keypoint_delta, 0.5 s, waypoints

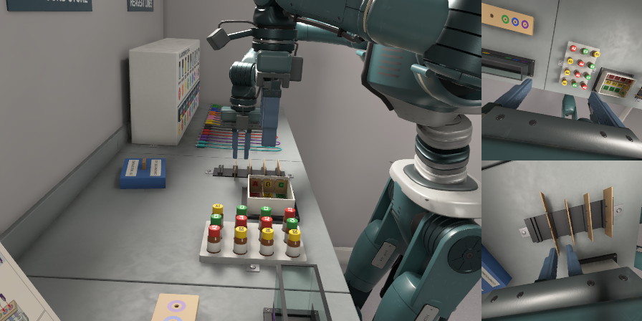R 18 355 1094, 0 100 0, 100 0 -2, 18. L 51 172 669, 0 100 0, 2 0 100, 110. Base. Camera 426, 2 32 95, 100 -5 0

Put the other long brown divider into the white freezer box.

R487511539500500500500500500 L500500500 B500500500
